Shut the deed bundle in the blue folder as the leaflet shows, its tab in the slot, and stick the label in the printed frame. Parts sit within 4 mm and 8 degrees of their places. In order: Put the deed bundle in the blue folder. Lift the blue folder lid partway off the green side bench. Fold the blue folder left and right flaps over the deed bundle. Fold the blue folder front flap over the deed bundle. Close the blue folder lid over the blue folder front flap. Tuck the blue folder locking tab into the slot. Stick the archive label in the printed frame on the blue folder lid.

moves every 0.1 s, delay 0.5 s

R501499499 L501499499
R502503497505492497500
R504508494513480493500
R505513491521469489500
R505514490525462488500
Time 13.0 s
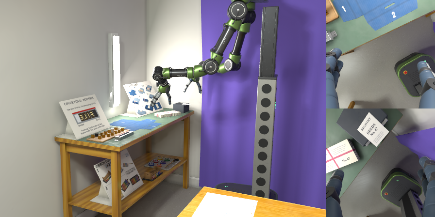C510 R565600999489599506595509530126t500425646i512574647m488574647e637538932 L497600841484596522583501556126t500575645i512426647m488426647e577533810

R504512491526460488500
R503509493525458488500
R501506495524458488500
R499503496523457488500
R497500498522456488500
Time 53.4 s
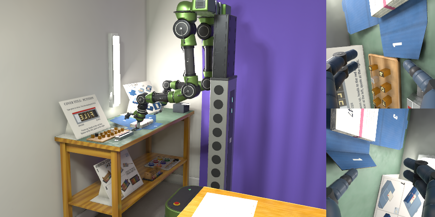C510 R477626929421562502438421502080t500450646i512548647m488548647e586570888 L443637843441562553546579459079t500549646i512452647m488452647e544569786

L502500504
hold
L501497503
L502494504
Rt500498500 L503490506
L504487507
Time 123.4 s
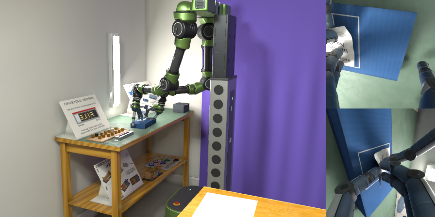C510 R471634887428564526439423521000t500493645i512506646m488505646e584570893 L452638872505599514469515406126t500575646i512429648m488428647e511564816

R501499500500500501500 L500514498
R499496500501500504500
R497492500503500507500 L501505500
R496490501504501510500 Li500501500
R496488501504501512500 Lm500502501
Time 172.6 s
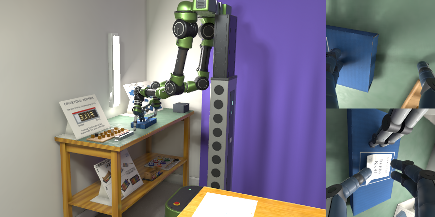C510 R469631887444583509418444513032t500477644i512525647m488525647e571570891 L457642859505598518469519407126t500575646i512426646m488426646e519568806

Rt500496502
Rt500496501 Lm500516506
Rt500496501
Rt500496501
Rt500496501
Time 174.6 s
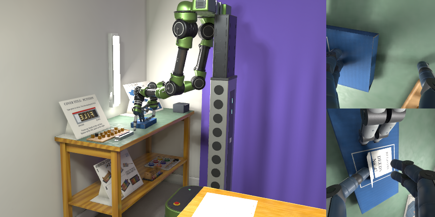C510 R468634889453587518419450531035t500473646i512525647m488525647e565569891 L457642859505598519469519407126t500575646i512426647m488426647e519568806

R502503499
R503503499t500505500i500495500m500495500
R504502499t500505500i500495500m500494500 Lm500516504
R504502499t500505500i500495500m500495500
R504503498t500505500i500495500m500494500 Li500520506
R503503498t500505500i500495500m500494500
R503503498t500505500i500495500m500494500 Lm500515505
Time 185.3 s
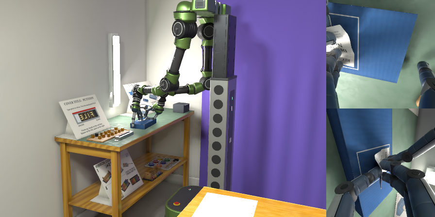C510 R470634885427564524439424520000t500494644i512506646m488505646e583570893 L452641871504599514469514406126t500575646i512425646m488426646e511564817

Rt500515492i500485492m500485492
Rt500518491i500483491m500482491 Li500504503m500503502
Rt500520489i500481490m500481490 Li500505502m500504502
Rt500510495i500490495m500490495 Li500505502
Rt500499500i500501500m500500501 Li500505502
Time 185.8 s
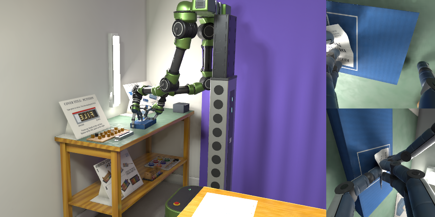C510 R470635885427564524439424520000t500494644i512506646m488505646e583570893 L452641871505599515469516406126t500575646i512424645m488424646e511564816

Rt500498500i500502500m500502500 Li500505502
Rt500497500i500503500m500503500 Li500506502
Rt500497500i500504500m500504500 Lm500504502
Rt500492500i500508500m500510500
Rt500483501i500514501m500515500 Li500506502m500504501
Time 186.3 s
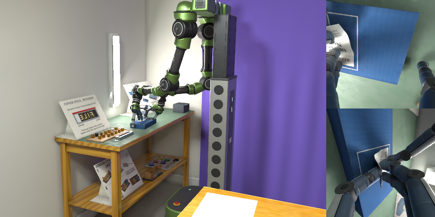C510 R470635885427564524439423520000t500493644i512506646m488505647e583570893 L452641871505599516469516406126t500575646i512424646m488425646e511564816

Rt500481501
Rt500484500 Li500506502m500504501
Rt500488500
hold
Ri500501500
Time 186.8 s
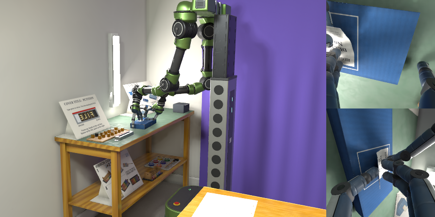C510 R470634885427564524439423520013t500484645i512514646m488515647e583570893 L452641871505599516469516406126t500575646i512425646m488425647e511564816

R504501499 Lm500504502
R505500499t500491502 Li500507503
R506499498t500492502
R506498498
R507498498 Lm500505502
R507497498t500495501
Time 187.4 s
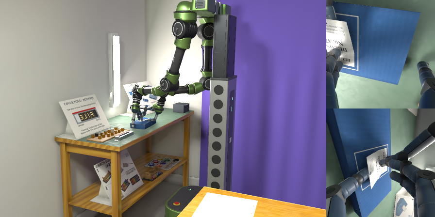C510 R470634885427564524439423520031t500475644i512522647m488523647e583570893 L452641871505599516469516406126t500575646i512425646m488426646e511564816

R512495496t500496501
R519491493t500497501
R522488497497502499500t500499500
R517487508490504498500t500505499 Li500508503
R511490526481508495500t500507499
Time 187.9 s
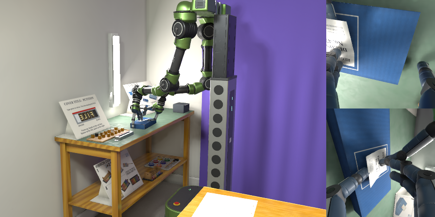C510 R470633885427564524439423520034t500472646i512523647m488523647e584570893 L452641871505599516469516406126t500575646i512425646m488426647e511564816

R504492543471512493500 Li500508502
R498495551467514492500
R492498550468513493500t500502500
R488505541476510495500
R483514530
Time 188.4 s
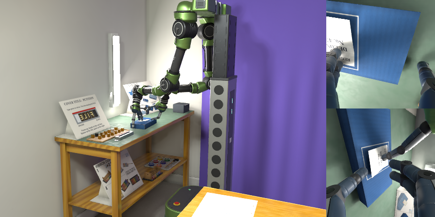C510 R477629885429567522439426526035t500471646i512523647m488523647e591569894 L453641871505599516469516406126t500575646i512426647m488426647e511564816

R482519519 Li500507503
R485519510
R491516505 L504503497
R497514502 L510503495497500501500
R500510500 L516504493
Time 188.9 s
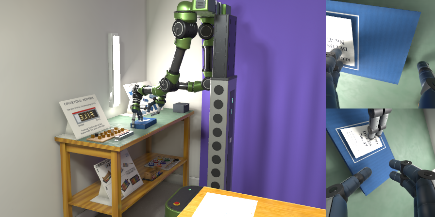C510 R475630905438579501441452565030t500476646i512523647m488523647e581570891 L453641871505599516469516406126t500575646i512426646m488426647e511564816

R501509500t500497501 L521504491
Rt500495502 L523505491498501500500m500505501
Rt500492502 L523506492m500504501
Rt500491503 L520506497497502500500
Rt500490503 L516505505m500503501
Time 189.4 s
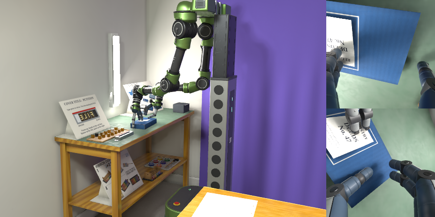C510 R471636908438579501441453565026t500480644i512523647m488523647e576570893 L454641871504599515469516406126t500575646i512426647m488426647e513564815

Rt500489504 L510504511497502500500m500503501
Rt500488504 L503505514i500505502m500502501
Rt500486504 L495505513m500500501
Rt500486504 L488506512i500499501m500499500
Rt500485504 L483507511i500496500m500498500
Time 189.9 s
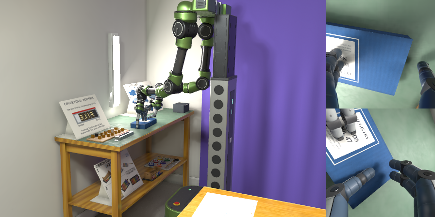C510 R471636907438579501441453565024t500481643i512523647m488523647e576570893 L461641869504599516469516406126t500575646i512427647m488427647e518566811

Rt500484504 L480506508i500497500m500498499
Rt500483504 L482505501i500499500
Rt500483504 L485504493i500502501m500501500
Rt500482504 L490503485i500504501
Rt500482504 L492503481i500507502m500505502
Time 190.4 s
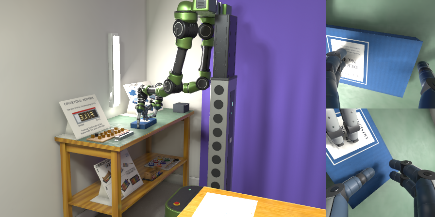C510 R471636908438579501441452565025t500481644i512523647m488523647e575570893 L461641873505598516467517407126t500575646i512429648m488428647e514565815

Rt500481504 L494503478m500506503
L494503478i500509503m500508503
Rt500481504 L499503480i500510503m500509504
Rt500480504 L506503484m500510504
L514503487i500510504m500510504
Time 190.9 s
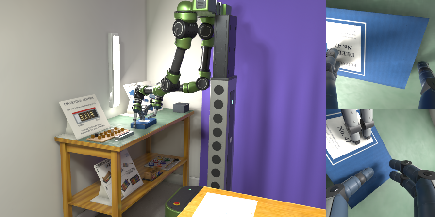C510 R471635908438579501441453565027t500479645i512523647m488523647e575570893 L454642872505599515467516407126t500575646i512422645m488421644e512564816

Rt500480503 L519503489m500510504
Rt500479503 L519503491i500509504
L516501493m500509503
L511497496
Rt500478503 L506492498
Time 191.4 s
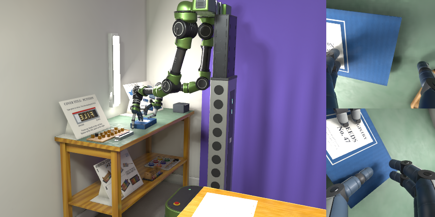C510 R470635908438579501441453565028t500478645i512523647m488523647e575570893 L454642865504599516468516407126t500575646i512424645m488423645e515566811

R503506498 L501483498m500504502
R504500498 L498472497i500502501m500501501
R508491496t500478503 L497464495505500498500i500495498m500495498
R514480494 L497461492516500494500i500493498m500494498
R523472491504497501500 L498461489525500491500i500494498
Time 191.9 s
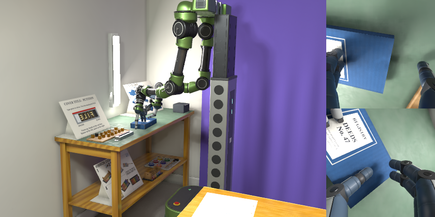C510 R470635908438579501441453565028t500478645i512523647m488523647e575570893 L460640863504599515468516406126t500575646i512429648m488430648e519568807

R531468488510491503500t500499500 L498463488529501490500m500497499
R543471482519483506500t500515498 L498470490524501493500i500499499
R553474478528475508500t500518497 L499482494515500496500
R557478477532472509500t500514498
R552481479530474509500
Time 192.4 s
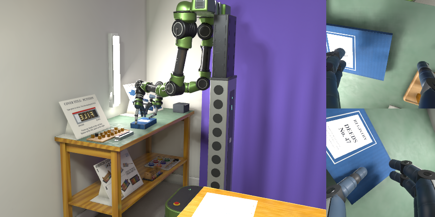C510 R474630907438579501440452565049t500457648i512523647m488523647e580570892 L459627861509596528469529409126t500575646i512427648m488427647e522569802

R539487485522481507500t500503499
R521492491512489504500
R508497496
hold
hold
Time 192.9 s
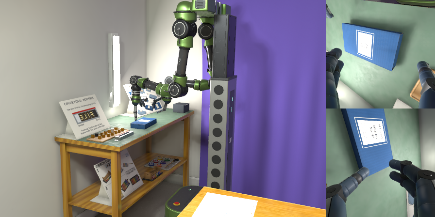C510 R492619900430572507432431527032t500474646i512523647m488523647e607565889 L458618859516586548471550418126t500575646i512426647m488426647e525569797

R501500500
hold
hold
hold
hold
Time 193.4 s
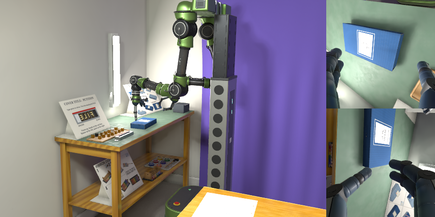C510 R499617897426567508433426507030t500476645i512523647m488523647e615563891 L458619859516587548472550418126t500575646i512426647m488426647e525569797

hold
hold
hold
hold
hold
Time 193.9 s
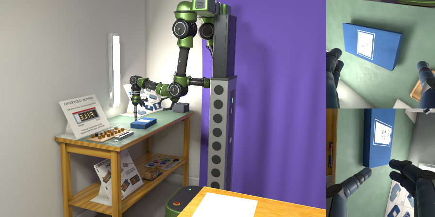C510 R499617897426567508433426507030t500476645i512523647m488523647e615563891 L458619859516587548471550418126t500575646i512426647m488426647e525569797

hold
hold
hold
hold
hold
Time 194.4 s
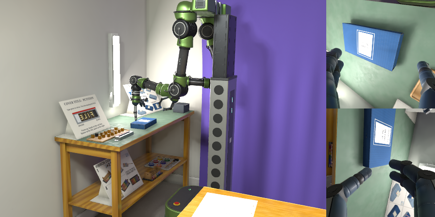C510 R499617897426567508433426507030t500476645i512523647m488523647e615563891 L458619859516587548471550418126t500575646i512426647m488426647e525569797

done
